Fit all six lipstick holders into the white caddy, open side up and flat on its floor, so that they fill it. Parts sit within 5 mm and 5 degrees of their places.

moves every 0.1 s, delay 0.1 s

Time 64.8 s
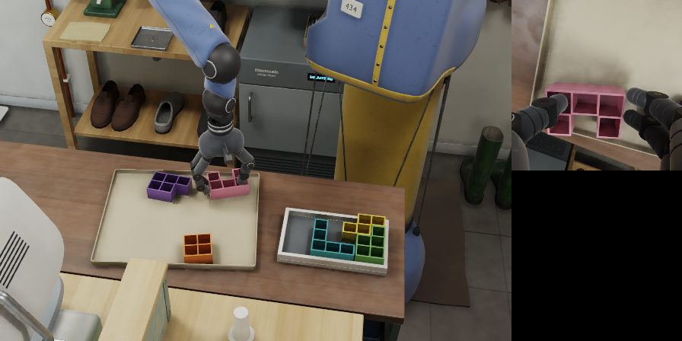C543 R478802564500600500402500478072t500452677i515546678m485546678e419663638

R501502501
hold
hold
R501499500t500501500i500499500m500499500
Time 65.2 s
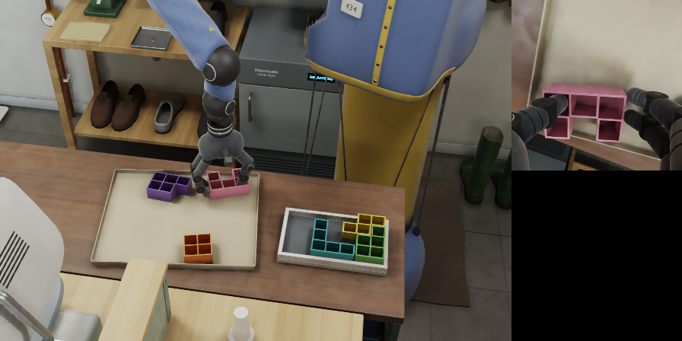C543 R478804564500600500402500478072t500452677i515546678m485546678e418664638

Rt500505500i500495500m500495500
hold
Rt500505500i500495500m500495500
Rt500504499
Rt500512498i500492499m500491499
Rt500519496i500486498m500486498
Ri500487498
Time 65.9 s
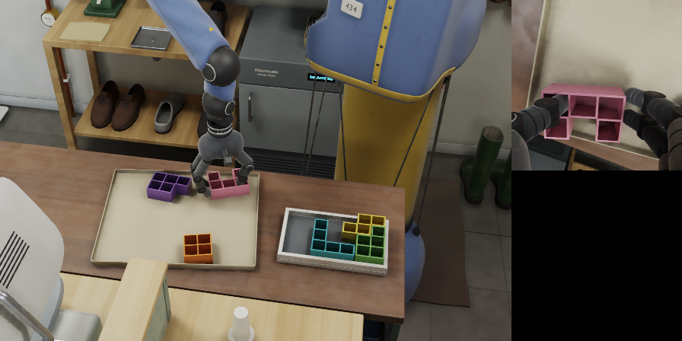C543 R478804564500600500402500478065t500455676i515543678m485543678e418664638

Ri500486498m500486498
Rt500516497i500487498m500487498
Rt500514498i500488498m500488498
Rt500513498i500489498m500489498
R502494500t500512498i500490498m500490498
R502486500
R502478500e502487507
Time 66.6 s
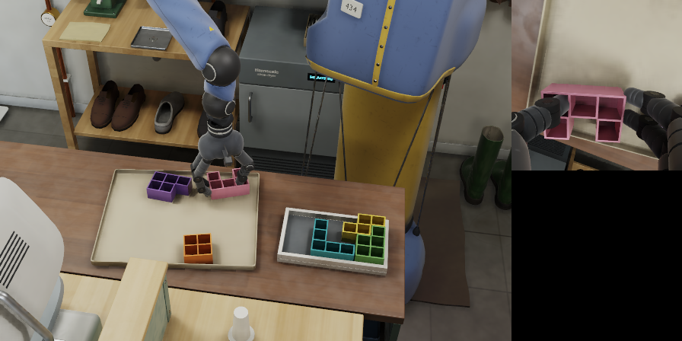C543 R478803564500600500402500478064t500456676i515542678m485542678e419662639

R504473499499501501500i500491499e503484507
R509474497496505501500e503486507
R515477495492510502500e502490506
R519482494490514503500
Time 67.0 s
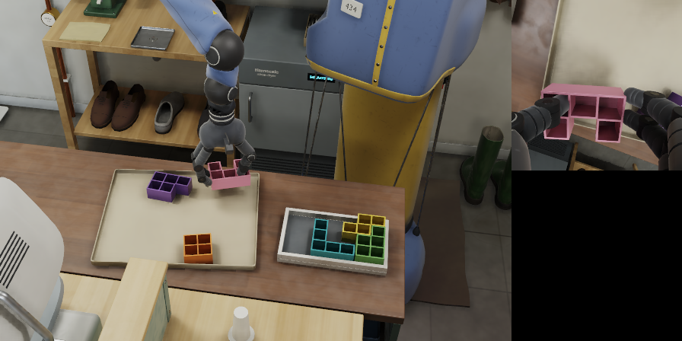C543 R480793563499600497402499482064t500456676i515543678m485543678e420656641

R521485493489515503500
R522488492488515501500
R522490492488515500500
R522491492487514499500
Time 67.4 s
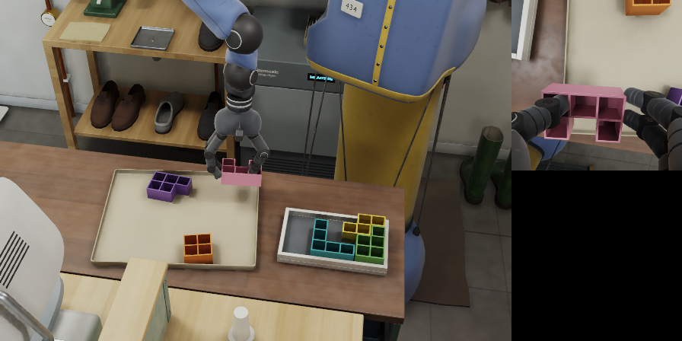C543 R488787559493598481400494504064t500456676i515543678m485543678e422653640

R523492492487514498500
R523493492486513497500e505501492
R522494492486513497500e505502490
R522494492486512496500e505505489
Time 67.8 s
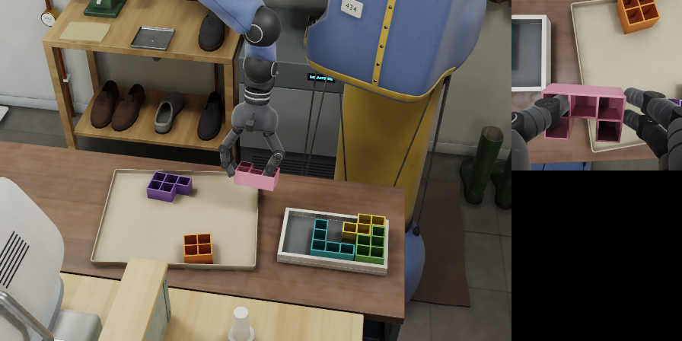C543 R497784555490593464403500526064t500456676i515543678m485543678e424653636

R522495492486512495500
R521496492485512494500
R522497492486511493500
R524497492488511491500
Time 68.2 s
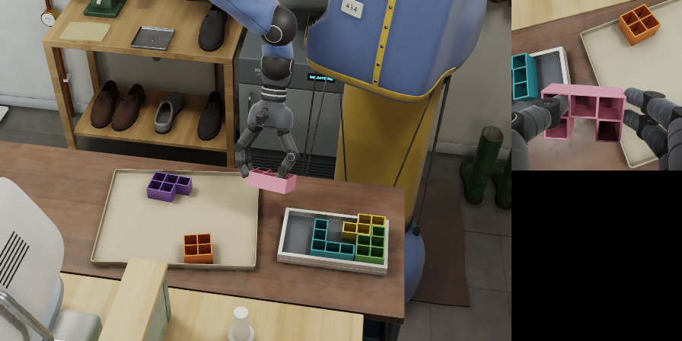C543 R506782551489584447410514542064t500456676i515543678m485543678e428654630

R525497490490511490500
R526497489492512488500e509507483
R527498489494512487500e510506483
R527498488497512486500e509507485
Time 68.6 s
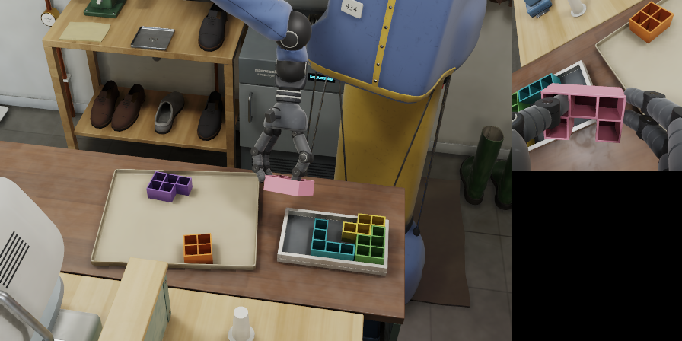C543 R516781546491577437423535553064t500456676i515543678m485543678e433657621

R527499488500512486500
R526499488504512486500
R524500489507511487500
R522500489510511489500
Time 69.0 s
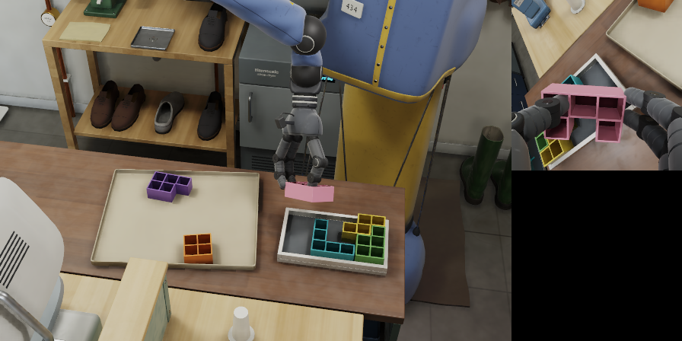C543 R527781541496579438443549566064t500456676i515543678m485543678e439657613

R521501490511511490500
R521501490512511491500e511501488
R519502490513512492500e512501487
R518502491513512493500e512503486
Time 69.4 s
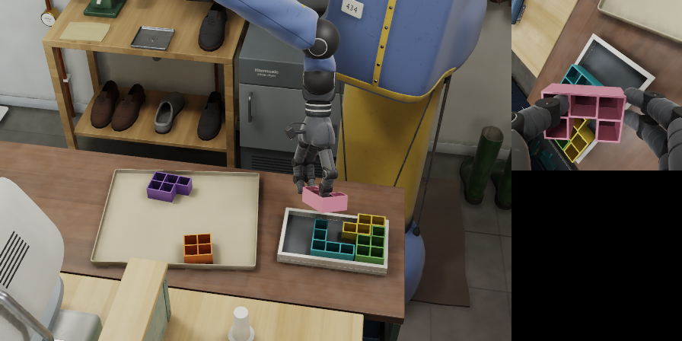C543 R537783536499589455466543584064t500456676i515543678m485543678e446657605

R517503492513512493500
R515504492512513495500
R514504492513514496500
R512504493513514497500
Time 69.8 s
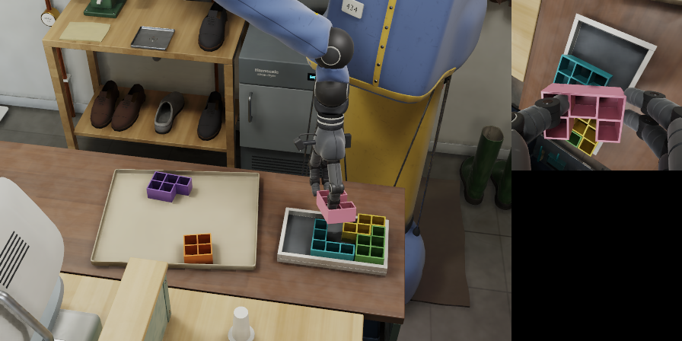C543 R543785533501595470484530594064t500456676i515543678m485543678e451659599

R511505494513514497500
R509506495513513498500
R508507495513513500500
R507507496510510501500
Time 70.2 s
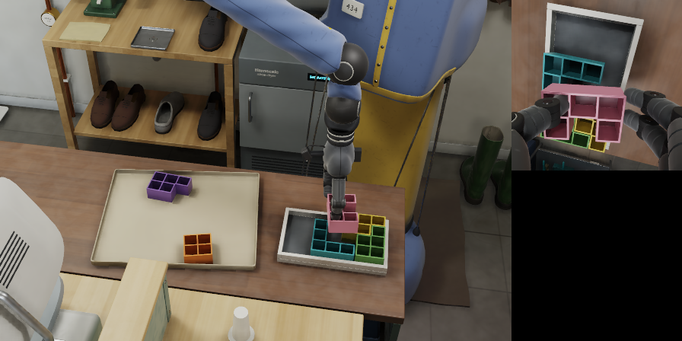C543 R547787531501599490506510599064t500456676i515543678m485543678e459663592

R505507498505505500500
R503505500501502500500
hold
hold
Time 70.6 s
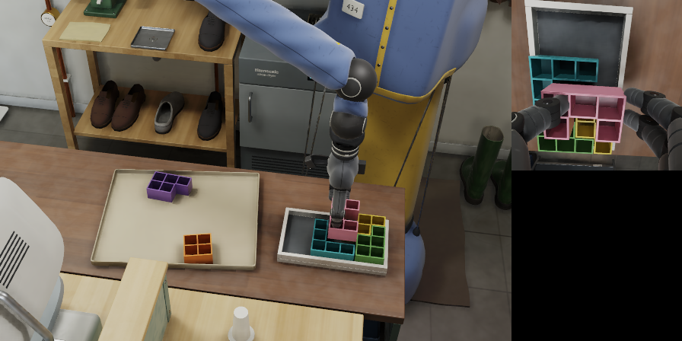C543 R549791530500600500516500599064t500456676i515543678m485543678e463667587

hold
hold
R501501500
R501503500500499501500
R501503500
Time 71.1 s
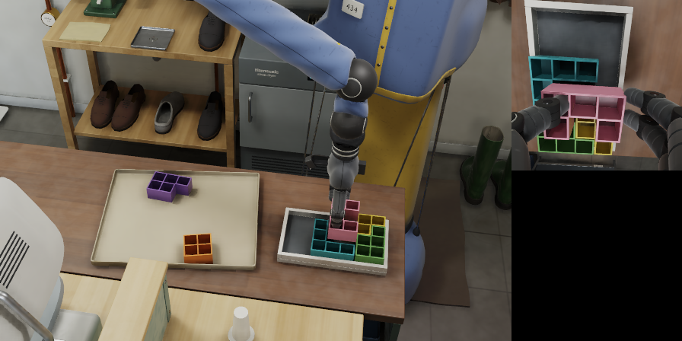C543 R549792530500600499516501599064t500456676i515543678m485543678e464667587

R501502500e502500499
R501502501
R502502501
R502503500
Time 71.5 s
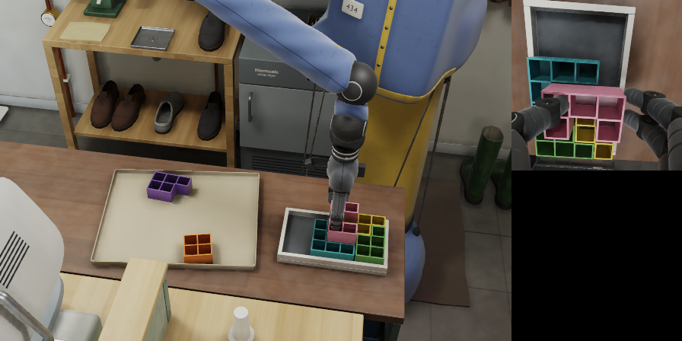C543 R549793530499600499515501599064t500456676i515543678m485543678e464667587

R501504500
R501505500
R502505500
R502504500
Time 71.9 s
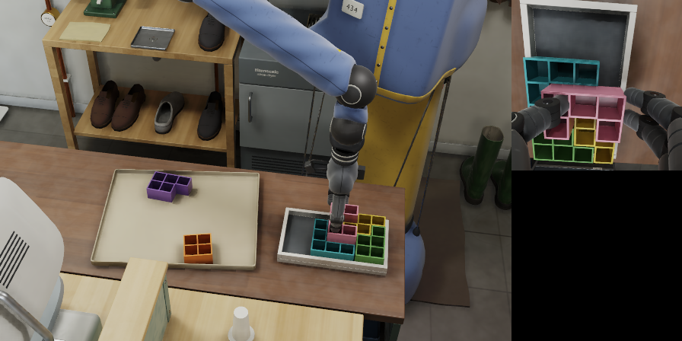C543 R549795530499600499515501599064t500456676i515543678m485543678e464668586

R501504500
R501505501
R501505501
R501504500
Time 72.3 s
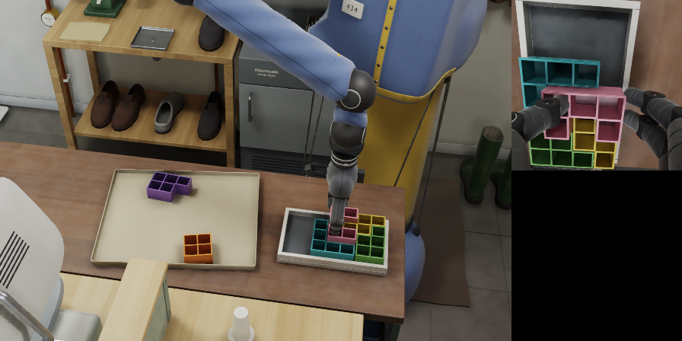C543 R549798530499600499515501599064t500456676i515543678m485543678e464670585

R502504500
R502505501
R501505501
R501504501
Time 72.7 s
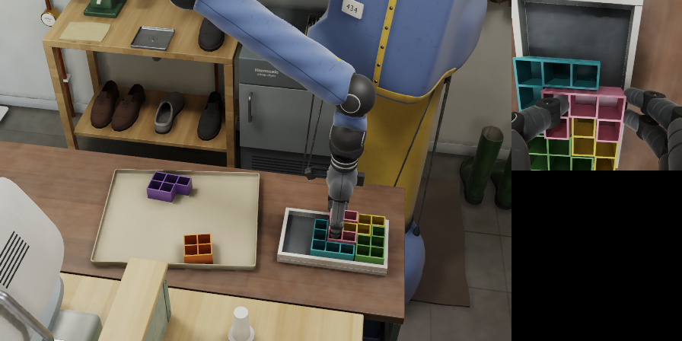C543 R549800530499600499515501599064t500456676i515543678m485543678e464672585

R502503501
R502502501
hold
R501500500
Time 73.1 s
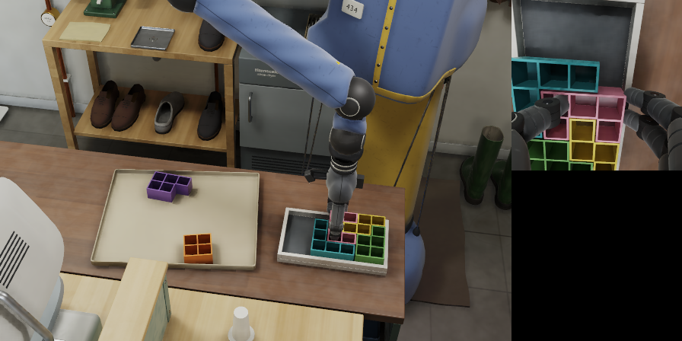C543 R549802530499600499515501599064t500456676i515543678m485543678e464673584

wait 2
Rt500508499i500493499m500493499
Rt500502500i500498500m500498500
Rt500499500i500501500m500501500
Rt500498500i500502500m500502500
Rt500497500i500503500m500503500
hold
Ri500502500m500502500
Rt500499500
hold
R502496500
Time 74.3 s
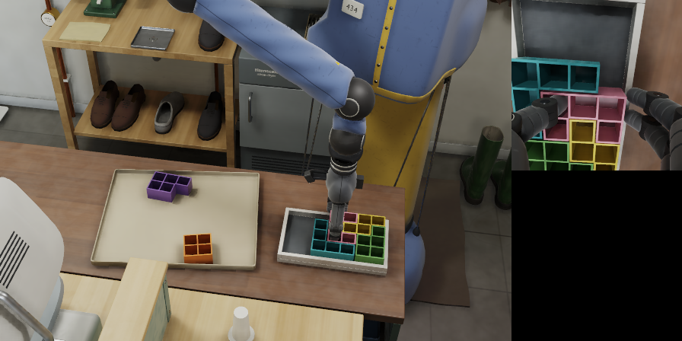C543 R549802530499600499515501599071t500452676i515546678m485546678e464673584

R501493500
R501490500
R501488500
R501487500
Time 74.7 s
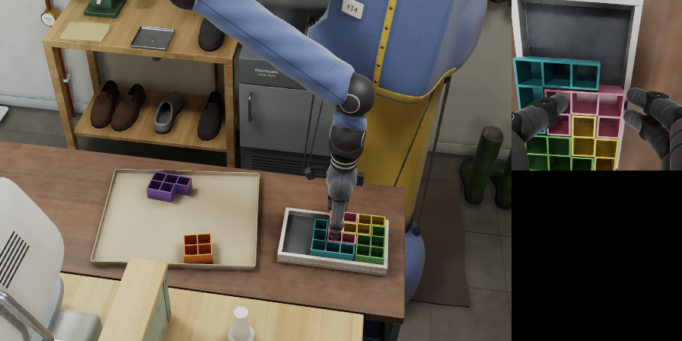C543 R549799530500600499515501599072t500452676i515547678m485547678e464672585

R501488500
R502492500
R502497500
hold
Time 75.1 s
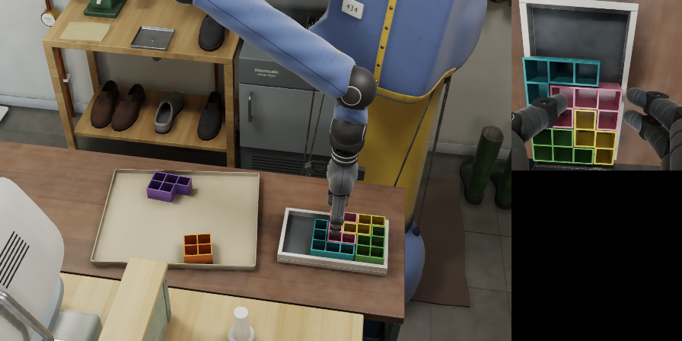C543 R549795530499600499515501599072t500452676i515547678m485547678e464669586

hold
hold
R500493501495500500500t500498500i500501500m500502500
R497487501489499499500t500496500i500503500m500503500e483490515
R490484501485498499500m500503500
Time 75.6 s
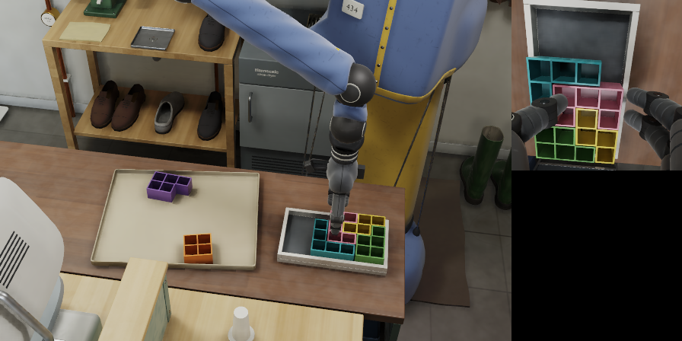C543 R549794530500600494515506599073t500452676i515547678m485547678e463668587

R484484500482498500500i500503500
R478485498482498501500
R473487497482498502500
R470489496482498503500
